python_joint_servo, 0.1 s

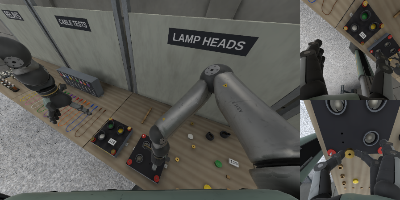R joints 95 3 -130 127 -54 -18 -128, 282 -44 127, 0 0 -100, 90 -44 0, 20, tips 0 -21 144, 23 78 145, 0 17 146, -23 83 144. L joints 149 63 -142 121 -81 22 -122, 425 381 390, -1 0 -100, 17 -98 0, 126, tips 0 76 145, 23 -74 147, 0 -74 147, -23 -74 147. Torso joints 924. Base. Camera 135 2 802, 69 -1 -73, -1 -100 0
right.servo_j([1.663, 0.054, -2.262, 2.216, -0.942, -0.314, -2.233])
right.gripper.move(0.020)
right.move_thumb(0.000, -0.021, 0.144)
right.move_index(0.023, 0.078, 0.145)
right.move_middle(0.000, 0.017, 0.146)
right.move_ring(-0.023, 0.083, 0.144)
left.servo_j([2.600, 1.098, -2.479, 2.106, -1.415, 0.380, -2.130])
left.gripper.move(0.126)
left.move_thumb(0.000, 0.076, 0.145)
left.move_index(0.023, -0.074, 0.147)
left.move_middle(0.000, -0.074, 0.147)
left.move_ring(-0.023, -0.074, 0.147)
torso.move(0.924)
base.move(0.000, 0.000, 0.000)

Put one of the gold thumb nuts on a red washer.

right.servo_j([1.658, -0.040, -2.278, 2.321, -0.954, -0.391, -2.431])
right.gripper.move(0.005)
right.move_thumb(0.000, -0.008, 0.140)
right.move_middle(0.000, -0.002, 0.138)
right.move_ring(-0.023, 0.088, 0.140)
